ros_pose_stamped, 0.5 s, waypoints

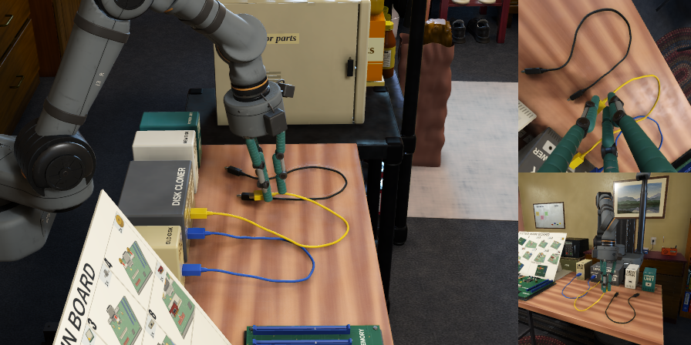R 539 94 901, 16 1 -99, 98 9 16, 21. Camera 543 -1189 1727, -2 85 -52, 100 1 -2
pose: {position: {x: 0.5390, y: 0.0936, z: 0.9008}, orientation: {x: 0.674, y: 0.735, z: 0.059, w: 0.056}}
gripper: {position: 0.0209}

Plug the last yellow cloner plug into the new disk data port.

pose: {position: {x: 0.4879, y: 0.1450, z: 0.9304}, orientation: {x: 0.695, y: 0.715, z: 0.055, w: 0.056}}
gripper: {position: 0.0000}
